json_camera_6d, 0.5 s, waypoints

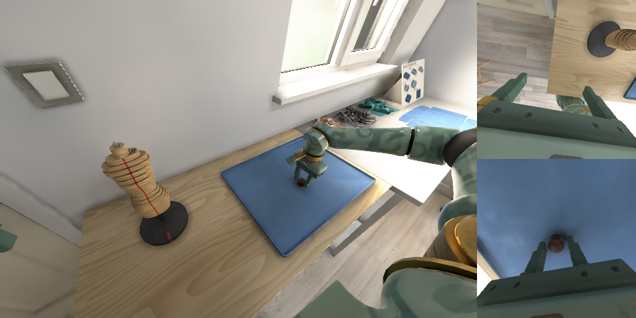R 253 85 636, 0 74 67, -56 -56 62, 40. L -364 127 188, 0 74 67, 88 -31 35, 110. Base. Head -28 42. Camera 518, 0 -74 -67
{"right": {"position": [0.253, 0.085, 0.636], "rotation": [-0.830, 0.378, -0.411, -0.558, -0.556, 0.616], "gripper": 0.040}, "left": {"position": [-0.364, 0.127, 0.188], "rotation": [-0.471, -0.589, 0.656, 0.882, -0.315, 0.351], "gripper": 0.110}, "base": [0.000, 0.000, 0.000], "head": [-0.490, 0.731]}

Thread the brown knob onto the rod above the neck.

{"right": {"position": [0.252, 0.080, 0.632], "rotation": [-0.830, 0.378, -0.410, -0.557, -0.557, 0.615], "gripper": 0.026}, "left": {"position": [-0.364, 0.127, 0.187], "rotation": [-0.471, -0.589, 0.656, 0.882, -0.315, 0.351], "gripper": 0.110}, "base": [0.000, 0.000, 0.000], "head": [-0.489, 0.731]}
